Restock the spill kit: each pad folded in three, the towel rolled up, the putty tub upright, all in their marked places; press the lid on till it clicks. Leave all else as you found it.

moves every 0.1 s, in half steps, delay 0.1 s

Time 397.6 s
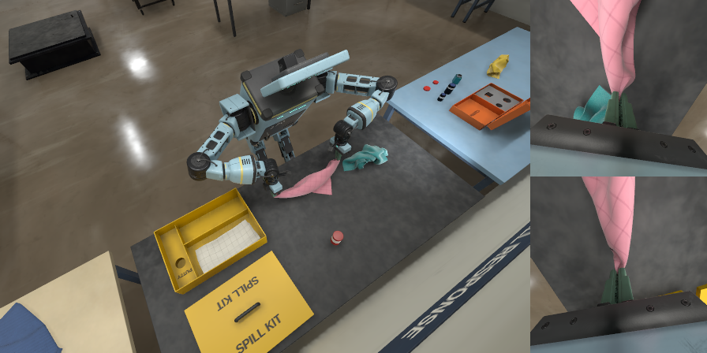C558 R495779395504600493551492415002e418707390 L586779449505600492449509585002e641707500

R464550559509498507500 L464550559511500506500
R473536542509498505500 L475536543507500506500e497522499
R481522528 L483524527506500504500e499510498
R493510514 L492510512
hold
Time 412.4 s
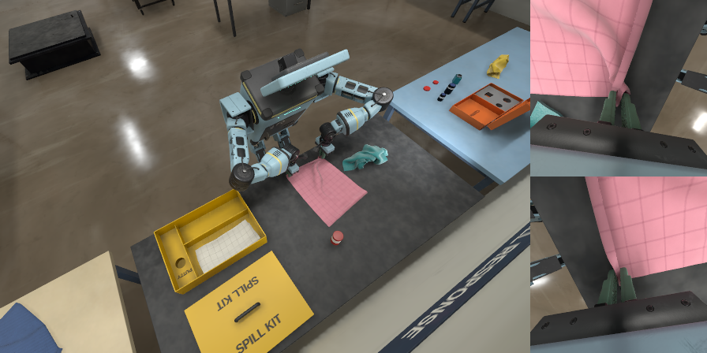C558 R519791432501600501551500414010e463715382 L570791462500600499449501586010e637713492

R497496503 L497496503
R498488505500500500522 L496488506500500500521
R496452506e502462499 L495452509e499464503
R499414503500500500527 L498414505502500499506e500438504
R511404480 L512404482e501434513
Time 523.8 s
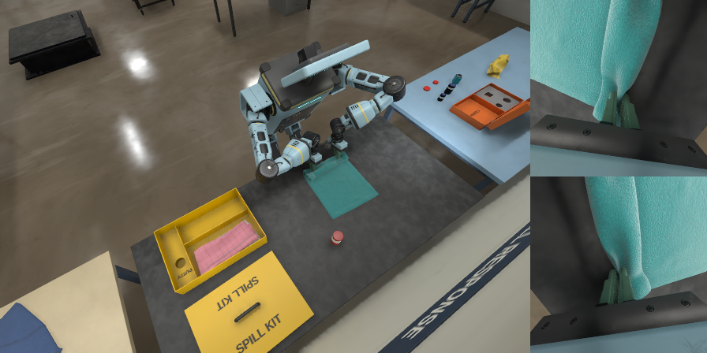C558 R553789440511598481551479417005e490732399 L590790461512598482449522583008e647696490

R504464494529502518500 L502464499531500517500
R515458478531500517500 L513460479530500520500
R519464472531500517500 L516464471530500520500
R519474468529500518500 L517472469530500520500
R521484467529500518500 L519484468530500520500
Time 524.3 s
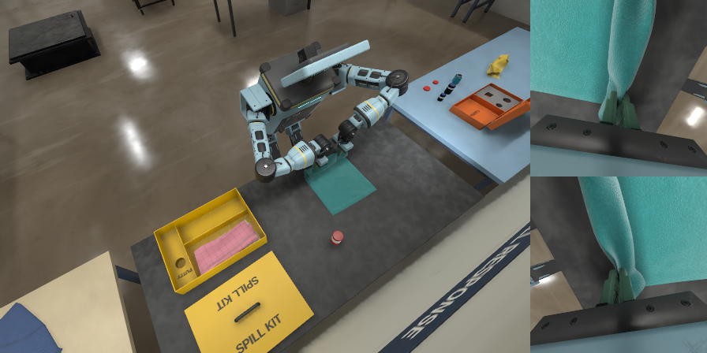C558 R556780435494599509551511415005e489727398 L593781457495599509448489585008e650693495

R521498467529500518500 L520498465530500520500
R521510467529500518500 L518510466529500518500e486536473
R519520468529500518500 L517520469529500518500
R516530471529500518500 L516528471529500518500
R514540477527500517500 L514538477529500518500
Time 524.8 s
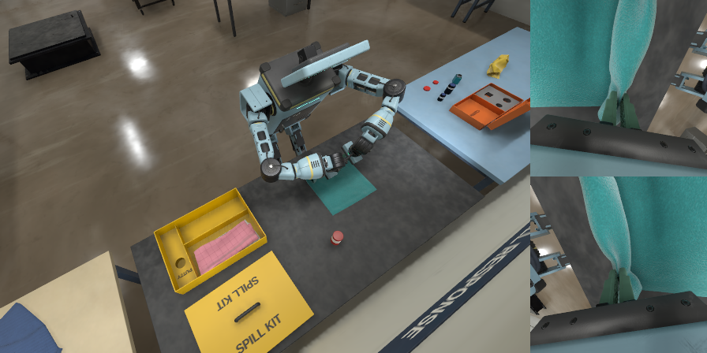C558 R562783426478590537547543423005e497731400 L598784448478591536453458577008e647705489

R512542482524500516512 L510542483527500517509
R508528488516500511500 L508528488516500511500
R505508491506500504528 L505508491505500502525
R505500491 L505498491
R507498491497500499500 L504498489
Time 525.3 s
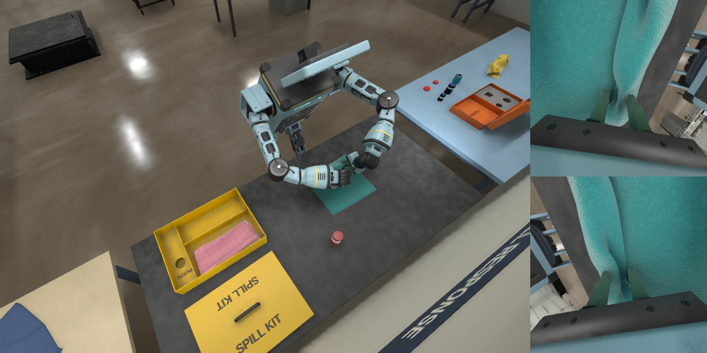C558 R564789423471583548543556429033e503735403 L600789445471583548457444571033e642714484

R509488485494500496500e502482495 L509490485495500498500
R510476483488500492507 L513478484489500494507
R506458489479500487500 L509458490479500487500e515446515
R501446497473500483500 L501446497472500481500e523430527
R495450509470500480500 L494450511468500481500e523428534
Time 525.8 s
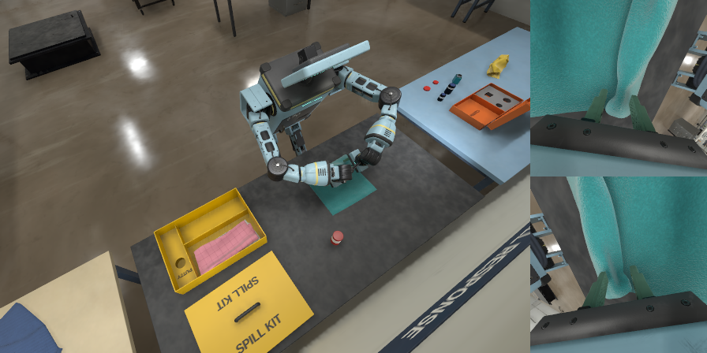C558 R566780420479591535547541422040e500728400 L602781442479591535453459578040e645704487

R488462518468500481504 L489462520468500481504e522440536
R486470523468500481500 L488470523468500481500e517444534
R486474523468500481500 L486474523470500480500
R487480521468500481500 L488480523468500481500
R485498522473500483500 L488496523471500482500
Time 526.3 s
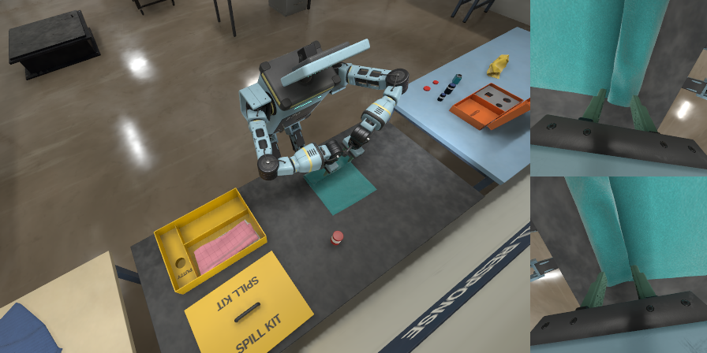C558 R562772425496600505552506415044e491720397 L599773447497600506448493585044e649689496

R493500514483500490500 L492500512482500488500
R497500503494500496503 L497500503494500496503
hold
hold
hold
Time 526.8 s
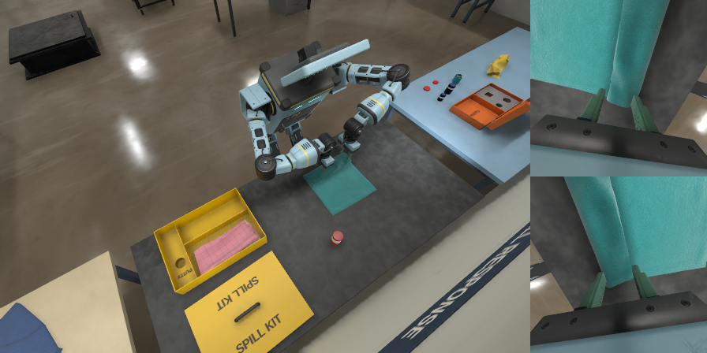C558 R561772427502600498552497414047e490720397 L598773449502600497448503585047e649686497

hold
R484534518486500493500 L483536521487500490500
R469568535474500485500 L467568540475500482500
R466574537474500485500 L464574544474500485500e477522462
R476562526480500489496 L474562531480500489496e480532463
R490550511487500490500 L488550514486500493500e485536470
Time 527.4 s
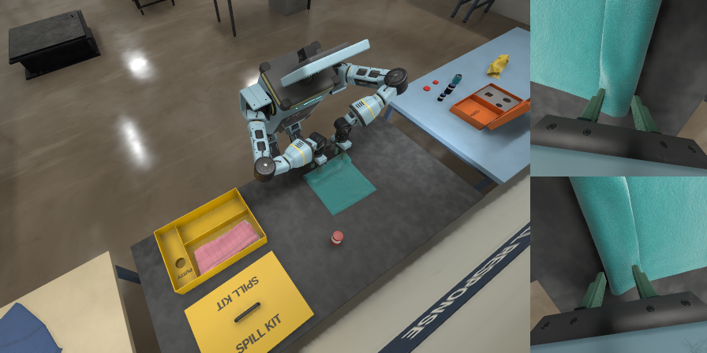C558 R555785433510598482551479416046e488729398 L591786456512598482449521583046e644691489

R501536497488500492496 L499536498487500495496
R507520491480500489500 L505520491482500488500
R508508488473500483496 L508506488473500483496
R507500486468500481500 L509502485468500481500
R508502483468500481496e517508504 L510502483468500481496
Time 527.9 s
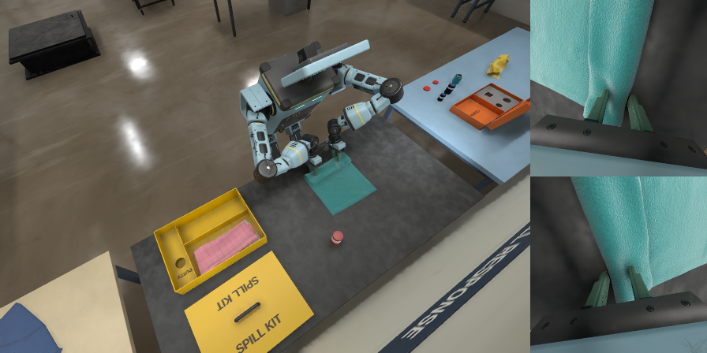C558 R556791433522591464547458422035e489733399 L591791456522591464453542577035e641697484

R510506483479500487500 L513506479479500487500
R508508483491500495496 L510506483491500493496
L510508483
R504508489498502501496 L505506491499500498496
hold
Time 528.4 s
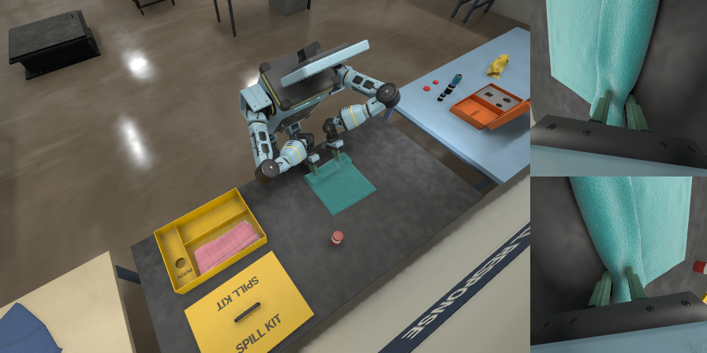C558 R557791431529584453543445428024e491733399 L592791454529584453457555571023e639700481

R503506492500500500496 L504504494500500500496
hold
R502504495500500500496 L502502499498500501496
hold
R501502497498500501496 L502502499500500500496
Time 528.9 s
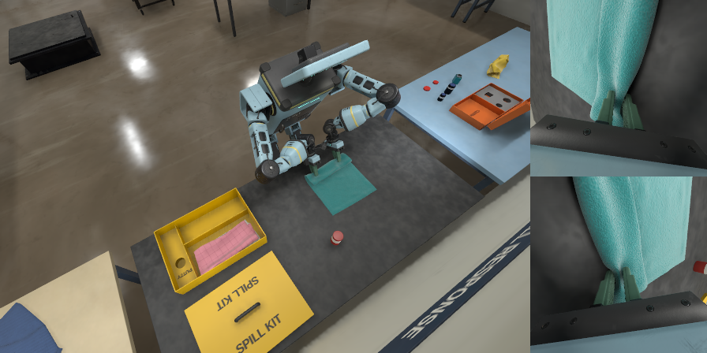C558 R557791430528584453543445428017e490733399 L593792453528583452457555571016e639700482

hold
R500502500500500500496 L500502500502500499497
hold
R498502501500500500497 L500500500500500500497
L502500499500500500506
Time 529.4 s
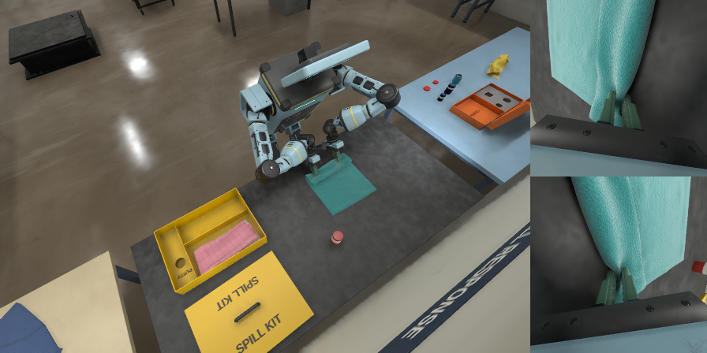C558 R558791430529583452543444429011e491733399 L593792453529583453457555571012e639700482

R498504501501500502497
R497502503503500503500 L499502503503500501506
R486496519515500509500 L490494517514500507500
R475488539526500515500 L480488535526500515500e509472516
R471490549530500520500 L475490543529500518500e512470517
